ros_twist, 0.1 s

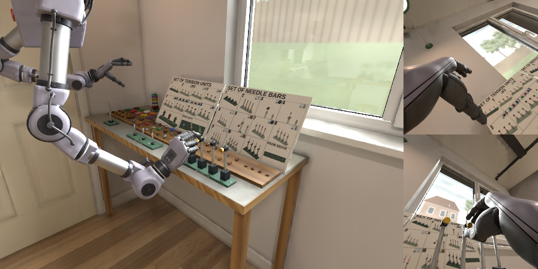R 353 -322 127, 98 21 -1, 8 -33 94, 20, tips 15 30 125, 22 65 126, 5 64 125, -11 40 66, -27 38 59. L 289 257 299, 92 -15 -37, -34 20 -92, 96, tips 15 12 123, 26 -105 124, 5 -106 125, -16 -106 122, -40 -102 103. Base. Camera -29 -967 434, 50 79 -35, 85 -53 1

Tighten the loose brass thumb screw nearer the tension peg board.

right_twist: {linear: {x: 0.001, y: -0.002, z: -0.004}, angular: {x: -1.94, y: -0.44, z: -0.01}}
right_gripper: {position: 0.020}
right_thumb: {thumb_x: 0.000, thumb_y: 0.000, thumb_z: 0.000}
right_index: {index_x: 0.000, index_y: 0.000, index_z: 0.000}
right_middle: {middle_x: 0.000, middle_y: 0.000, middle_z: 0.000}
right_ring: {ring_x: 0.000, ring_y: 0.000, ring_z: 0.000}
right_little: {little_x: 0.000, little_y: 0.000, little_z: 0.000}
left_twist: {linear: {x: 0.000, y: 0.000, z: 0.000}, angular: {x: 0.00, y: 0.00, z: 0.00}}
left_gripper: {position: 0.096}
left_thumb: {thumb_x: 0.000, thumb_y: 0.000, thumb_z: 0.000}
left_index: {index_x: 0.000, index_y: 0.000, index_z: 0.000}
left_middle: {middle_x: 0.000, middle_y: 0.000, middle_z: 0.000}
left_ring: {ring_x: 0.000, ring_y: 0.000, ring_z: 0.000}
left_little: {little_x: 0.000, little_y: 0.000, little_z: 0.000}
cmd_vel: {linear: {x: 0.000, y: 0.000}, angular: {z: 0.00}}
